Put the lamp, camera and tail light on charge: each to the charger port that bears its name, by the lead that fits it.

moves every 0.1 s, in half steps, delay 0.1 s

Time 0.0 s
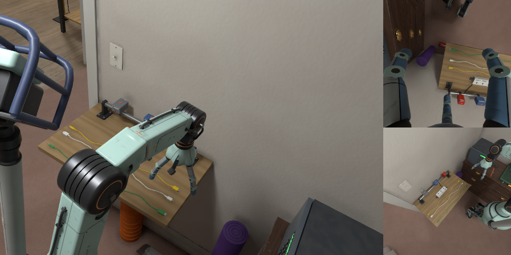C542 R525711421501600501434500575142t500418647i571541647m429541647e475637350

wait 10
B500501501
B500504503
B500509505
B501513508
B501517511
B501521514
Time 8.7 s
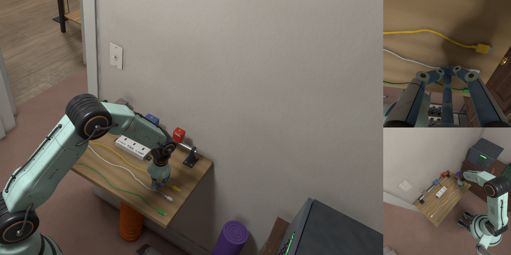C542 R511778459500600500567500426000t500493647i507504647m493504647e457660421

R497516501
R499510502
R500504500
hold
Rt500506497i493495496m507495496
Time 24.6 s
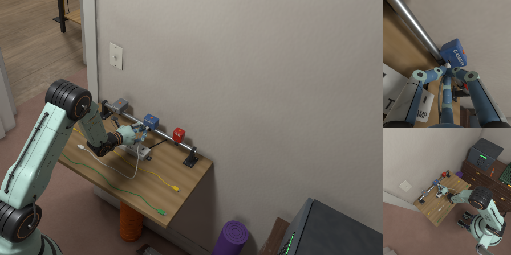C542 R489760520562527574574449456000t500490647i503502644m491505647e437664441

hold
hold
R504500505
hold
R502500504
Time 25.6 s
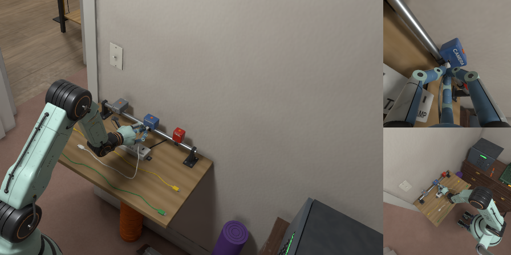C542 R489760520562527574574449456000t500490647i503502644m491505647e438664441

R502502504
hold
R502502504
hold
R501500503
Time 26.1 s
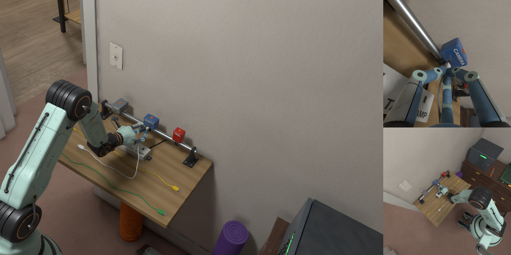C542 R489760520562527574574449456000t500490647i503502644m491505647e438664442

R498502503
hold
R497500501
R497500501
R500500504
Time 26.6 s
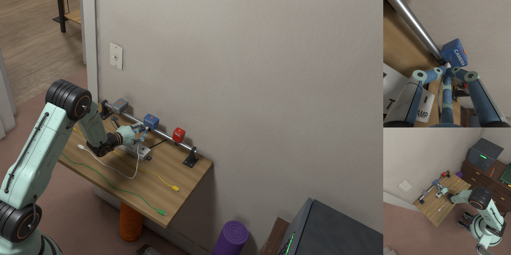C542 R489760520562527574574449456000t500490647i503502644m491505647e437664442

R502500504
R504500505
R504500505
hold
R502498504
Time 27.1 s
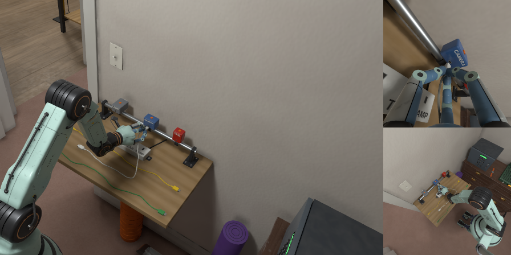C542 R489760520562527574574449456000t500490647i503502644m491505647e437664442

R501496503
hold
R502498501
R503496499
hold
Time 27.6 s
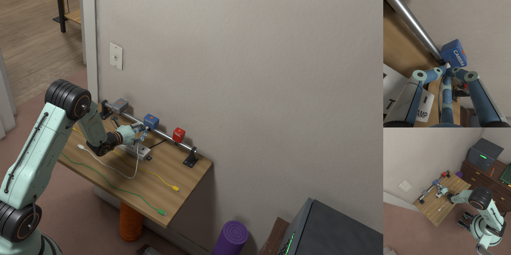C542 R489760520562527574574449456000t500490647i503502644m491505647e437664441

R502500504
hold
R502500504
hold
R504500505
hold
R505500508
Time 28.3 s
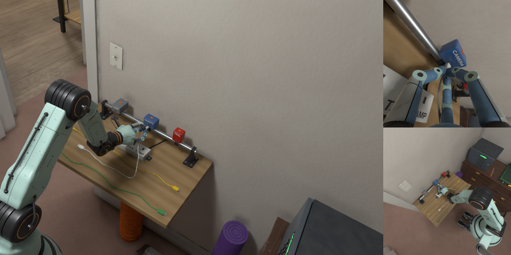C542 R489759520562527574574449456000t500490647i503502644m491505647e437664441

hold
hold
R507500509
hold
R507500511500502500500
hold
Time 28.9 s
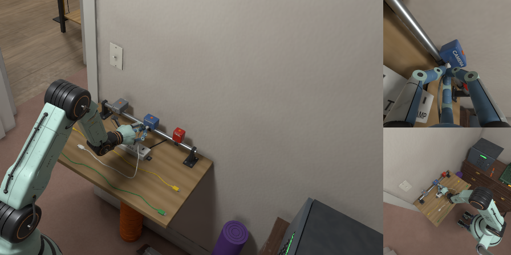C542 R489759521562527574574449456000t500490647i503502644m491504647e437664441

R509500512
R509500512500500500500
R508500510
R507500509
R505500508
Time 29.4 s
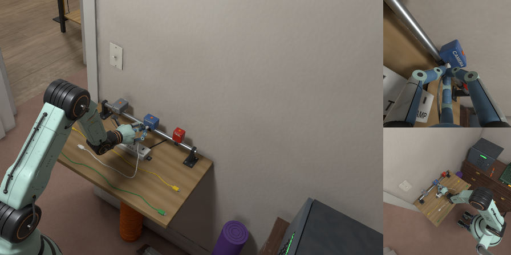C542 R489759521563528573574449456000t500490647i503502644m491504647e437663441

R506500506
hold
hold
hold
R504500505
hold
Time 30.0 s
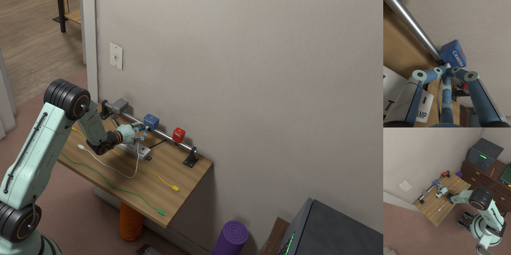C542 R489759521563528573574449456000t500490647i503502644m491504647e437663441

hold
R504502505
R503502502
R502500504
R501500503
R500496500
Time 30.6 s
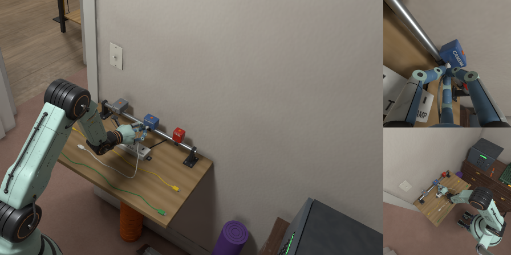C542 R489759521563528573574449456000t500490647i503502644m491505647e437663441

R503498499
hold
R502502497
R503502499
R502502504i497498498m509495495
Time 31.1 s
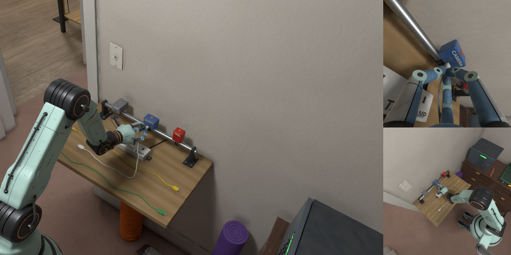C542 R489759520563527573574449456000t500490647i503502644m491505647e437663441

R501500505t500505497i498499499m508496496
R503500506t500506497i497498499m509495496
Rt500507497i496497498m509495495
R502498504i495497498m510494495
R501502503
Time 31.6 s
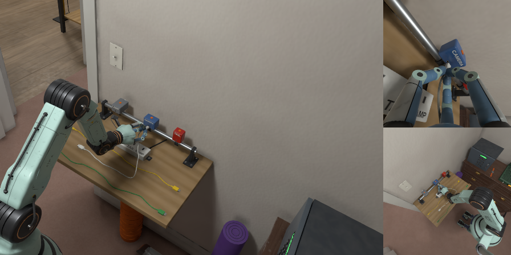C542 R489759520563527573574449456000t500490647i503502644m491505647e437663441

R501504503
R499504502
R497502501
R499502502i497498498m509495495
R502500504t500506497i498498498m508496496
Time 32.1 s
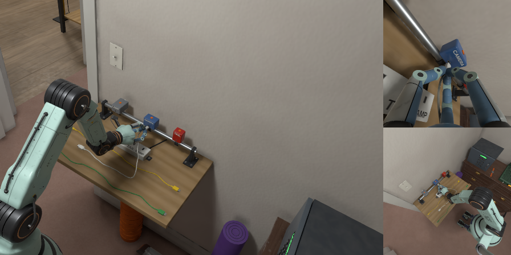C542 R489759520563527573574449456000t500490647i503502645m491505647e437663441

R502500504
R504500505i497498498m509495495
Rt500507497i496497498m510494495
R502498504t500508496i495497497m510494494
hold
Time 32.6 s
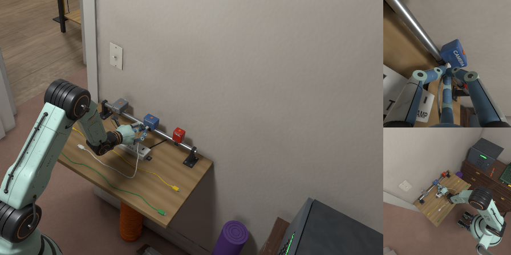C542 R489760521563527573574449456000t500490647i503502644m491505647e437664441

R498498503
R501498503
R499498502
R498498499
R501498503t500506497i497498498m509495495
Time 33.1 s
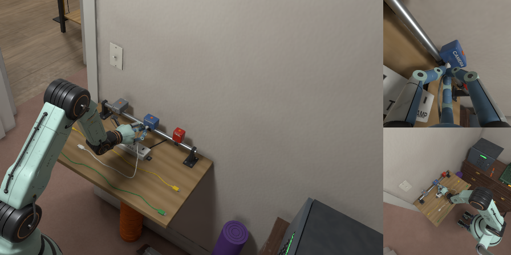C542 R488759521563527573574449456000t500490647i503502644m491505647e436663441

hold
R502500504t500507497i496498498
Rt500508496i495497497m510494494
R501500505
R501502505
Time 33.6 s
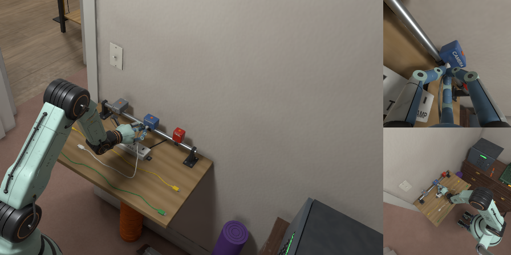C542 R488759521563527573574449456000t500490647i503502644m491505647e436663441

R502500501
R502496501
hold
R502500504
R503500506
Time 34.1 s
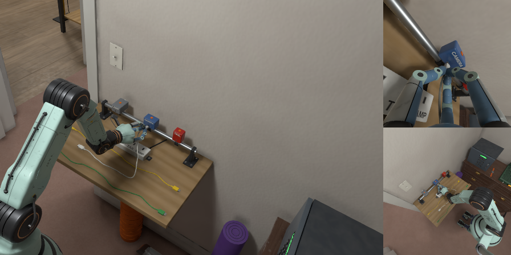C542 R488758521563527573574449456000t500490647i503502644m491505647e436663441

R503500506
hold
R503500502
hold
hold
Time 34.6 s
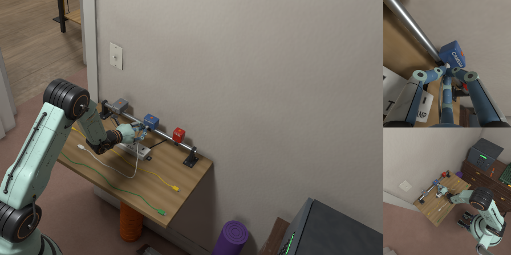C542 R489758521563528573574449456000t500490647i503502644m491505647e436663441

R504500505
hold
R505500508
R507502504
R506502501
R503500502
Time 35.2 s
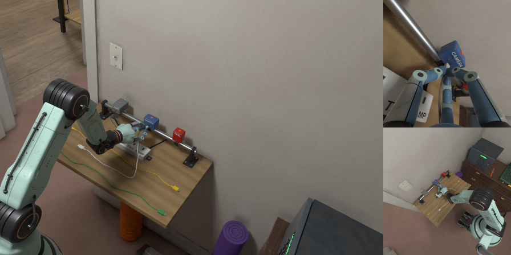C542 R489758521563528573574449456000t500490647i503502644m491505647e436663441

R504500505
hold
hold
hold
R505502503
R507504500
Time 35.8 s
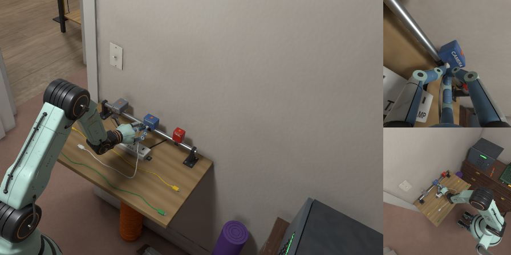C542 R489758521562528573574449456000t500490647i503502644m491505647e437663441

R507504500
R505504499
R503504499
R502504501
R500504500
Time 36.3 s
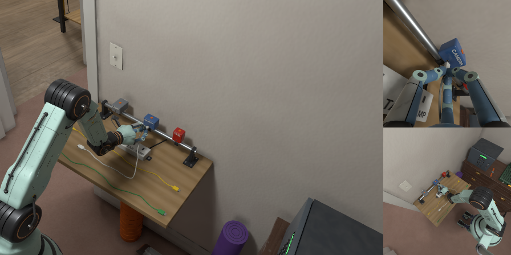C542 R489759520562527573574449456000t500491646i503502644m491506647e437663441

R499502502
R500500504
Rt500505498i498498499m508495496
R502500504i497498499m509494496
R502500504t500506497i496497498m509494495
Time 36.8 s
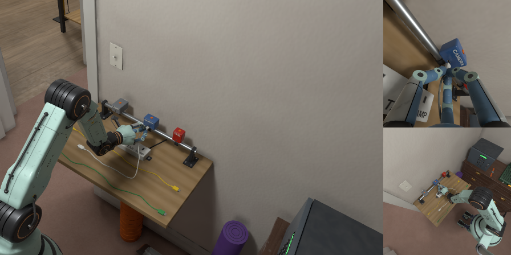C542 R489759520563527573574449456000t500491646i503502644m491506647e437664441

R503498506t500507496m510493494
R502498504i496497497
R501502503
R498504503t500507497
R499502502
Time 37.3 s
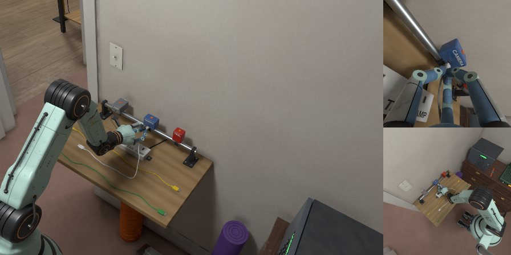C542 R489759520563527573574449456000t500490646i503502644m491505647e437664441

R497500501
hold
R500500504t500505498i498498499m508495496
R501500505
R504500505t500506497
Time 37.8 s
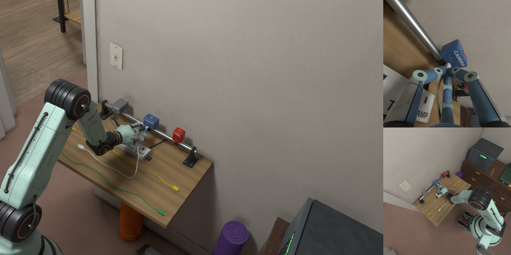C542 R488760521563527573574449456000t500490647i503502644m491506647e437664442

Ri497498498m509494495
Rt500507497i496497498m510494495
R501500503t500507496m510493494
R501498503i496497497
hold
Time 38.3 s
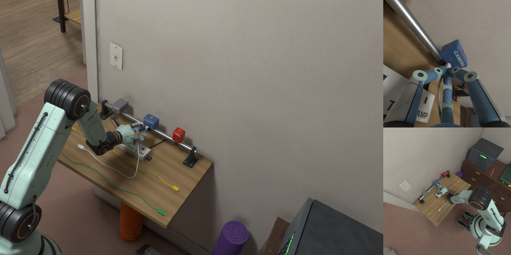C542 R488760521563527573574449456000t500490647i503502645m491506647e437664442

R499498502
R497498501
R500498504
R501500505
hold
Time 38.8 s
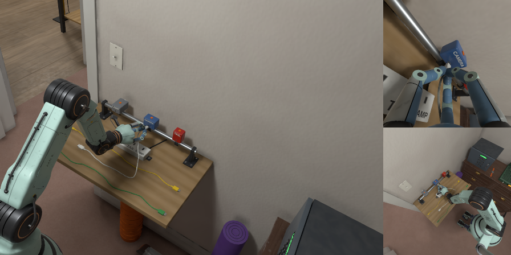C542 R488759521563527573574449456000t500490647i503502644m491505647e436663441

R501500505
R500498504
R499498502
R502500501
R502502504
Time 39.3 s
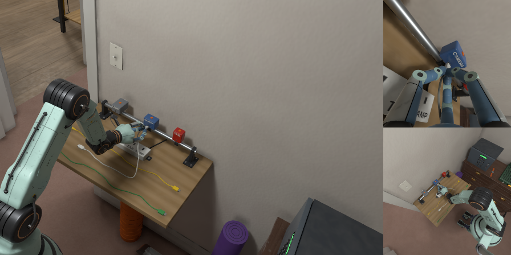C542 R488759521563527573574449456000t500490647i503502644m491505647e436663441

hold
R503500506
hold
R502496504
R501498503
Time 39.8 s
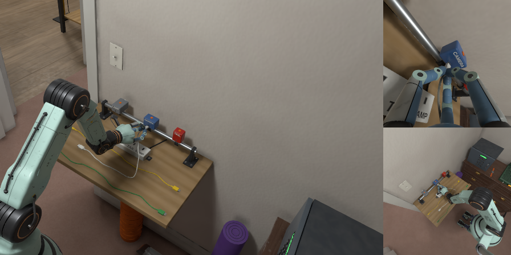C542 R488759521563528573574449456000t500490646i503502644m491505647e436663441

hold
R501502505
hold
hold
R503500506
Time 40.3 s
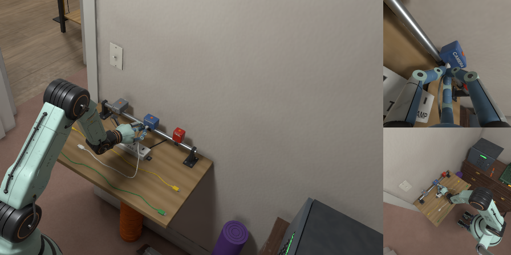C542 R488759521563528573574449456000t500490646i503502644m491505647e436663441

R505500508
hold
R504500509
hold
hold
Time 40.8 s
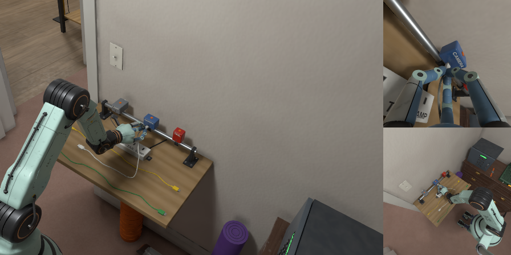C542 R488759521563528573574449456000t500490646i502502644m491505647e436663441

R505500508
R506500510
hold
hold
R507500511
R508500514
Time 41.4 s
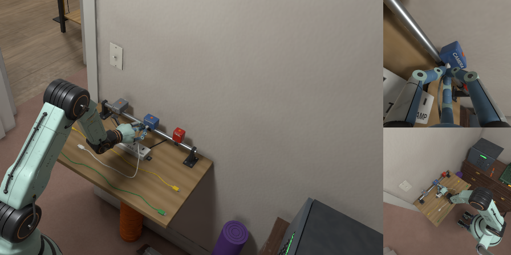C542 R489759522563528573574449456000t500490646i502502644m491505647e436663441

hold
hold
hold
hold
R501500505
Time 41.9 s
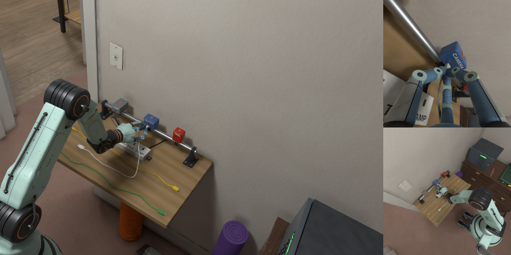C542 R489759522563528573574449456000t500490646i502502644m491505647e437664442

R499500502
R498500499
R498500496
hold
hold
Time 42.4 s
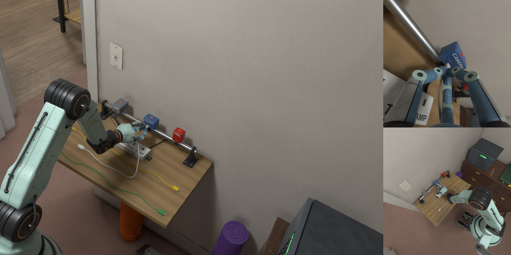C542 R489759522563527573574449456000t500490646i503502644m491506647e436663441

R498500499499500502500t500507497i496497498m510494494
Rt500502498i501500499m505496496
Rt500494500i509505502m496501499
Rt500488500i515508502m490505499
R497498494t500488501i514508503m489505500
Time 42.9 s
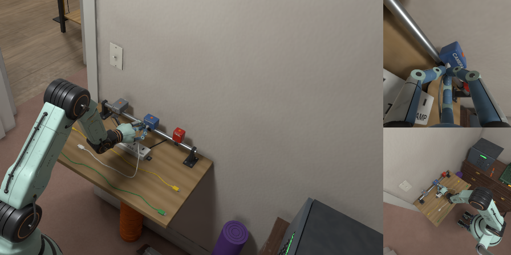C542 R489759522562528573574450456006t500487646i507504645m490506646e436663441

R494496490t500493500i509505501
R491488483t500498500m496502500
R487478479m499501500
R484466472
R482456468
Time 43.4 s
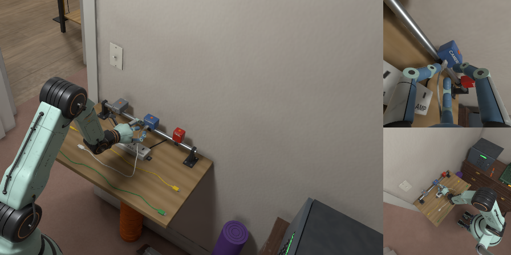C542 R486755517562528573574450456028t500478647i519511646m481511646e435660438

R480448467
R483450469
R491470483
R498490496
hold
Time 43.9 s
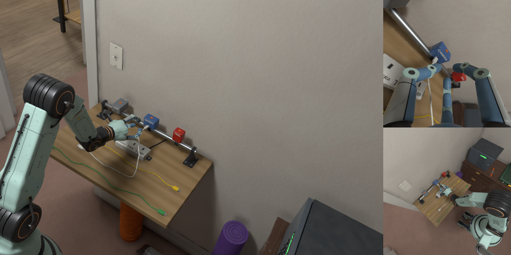C542 R482745510562528573574450456028t500478647i519511646m481511646e430650427

hold
R489498498499498509500t500494500i506503500m495503500
R476496497498496520500t500486500i513507500m488507500
R458496496495494532500
R444498497493492544500i508505500
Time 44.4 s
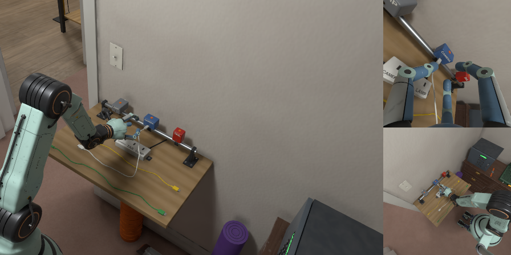C542 R478744510558535574580457458046t500468647i526515646m474515646e428648424

R425498498484490555500
R413498498474490564500
R411500497464490558500
R415502499456488551500
R415504503449492547500
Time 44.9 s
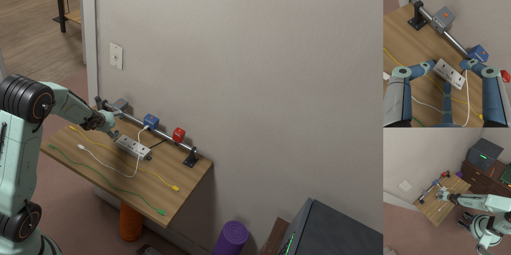C542 R456746509524572565595495470057t500464647i532518646m469518646e422641410

R416504501440502539500
R416504501435516531500
R422508503438526522500
R438514503447528508500
R452524502456524500500
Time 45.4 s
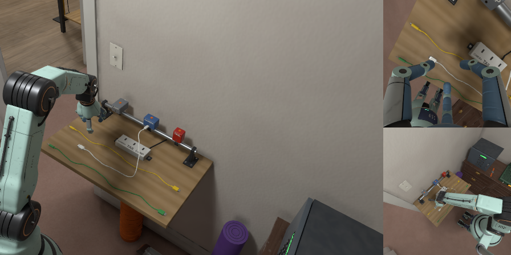C542 R434748508503598517590505458057t500464647i532518646m469518646e420645420

R467540501469518498500
R481554501481512496500
R494554499
R498548499
R501536498
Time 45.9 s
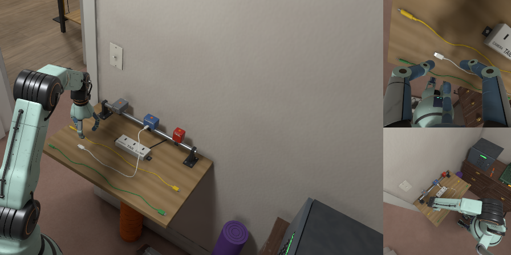C542 R428760508506600496585493447057t500464647i532518646m469518646e419653435

R501524498
R500512500
R500504500
hold
hold
R498508499
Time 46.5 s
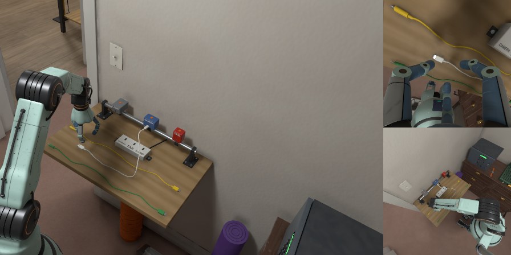C542 R428765508506600497585493447057t500464647i532518646m469518646e419655437

R498522496
R495538492
R492548490
R492552490
R492552490
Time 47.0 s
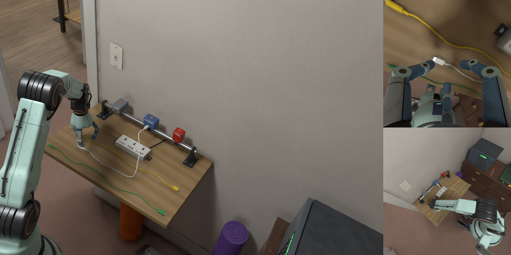C542 R427772506506600496585493447057t500464647i532518646m469518646e419657440

R495540492500500500500
R499524497
R501514498
R500508500
R500504500
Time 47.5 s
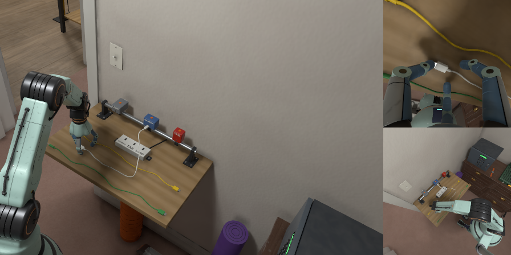C542 R425781505506600496585493447057t500464647i532518646m469518646e419660444

hold
hold
Ri491495500m508495500
Ri492495503m508495503
Ri492495502m508495502
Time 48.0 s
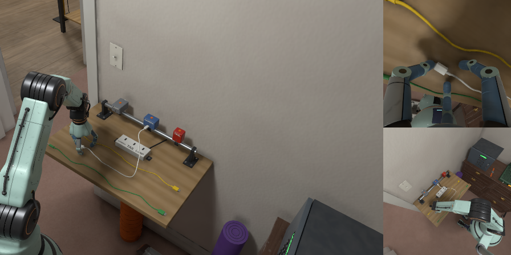C542 R425782505506600496585493447052t500464647i528516647m472516647e419660444

Ri492495502m508495502
Ri489494500m511494500
Ri488493499m511493499
Ri489494497m511494497
Rm507496498
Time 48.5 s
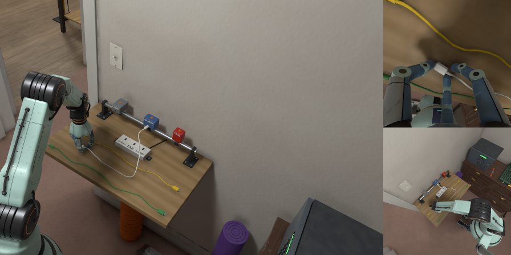C542 R425782505506600496585493447030t500464647i514508649m486508648e419660444

hold
hold
R501498498508500514500i497498499m503498499
R501496498516500528500i496498499m505498498
R504496498520500533500i495497499m506497498
